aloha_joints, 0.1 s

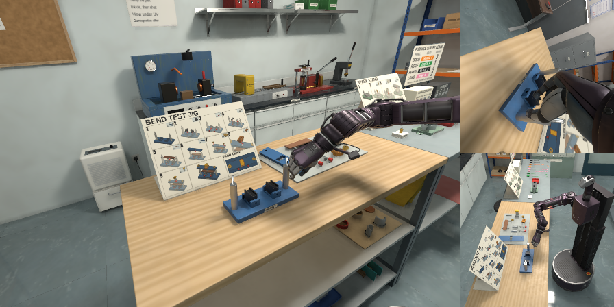R joints 72 28 -77 104 43 -68 12, 551 6 99, 36 -23 -90, 55 84 1, 14, tips 13 20 105, 13 58 105, 6 37 62, -9 34 55, -18 33 50. Torso joints 655. Base. Camera 427 623 472, 46 -78 -43, -87 -48 -6
[1.260, 0.485, -1.339, 1.821, 0.752, -1.190, 0.217, 0.18, 0.013, 0.020, 0.105, 0.013, 0.058, 0.105, 0.006, 0.037, 0.062, -0.009, 0.034, 0.055, -0.018, 0.033, 0.050, 0.655, 0.000, 0.000, 0.000]

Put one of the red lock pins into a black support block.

[1.217, 0.640, -1.336, 2.035, 0.714, -1.225, 0.263, 0.19, 0.013, 0.019, 0.105, 0.013, 0.059, 0.106, 0.006, 0.037, 0.062, -0.009, 0.034, 0.055, -0.017, 0.033, 0.050, 0.655, 0.000, 0.000, 0.000]
